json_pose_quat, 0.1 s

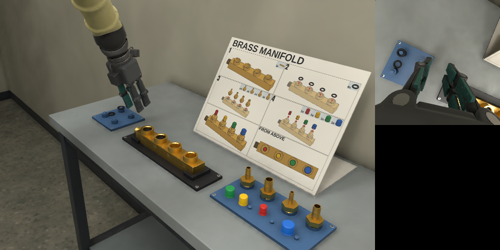R 726 -112 84, 34 4 -94, 12 -99 0, 36. Camera 126 -1006 537, 60 66 -45, 74 -67 0
{"arm": {"position": [0.726, -0.112, 0.084], "rotation": [0.009, -0.983, -0.059, -0.171], "gripper": 0.036}}

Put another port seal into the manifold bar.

{"arm": {"position": [0.736, -0.063, 0.082], "rotation": [0.018, -0.980, -0.092, -0.174]}}
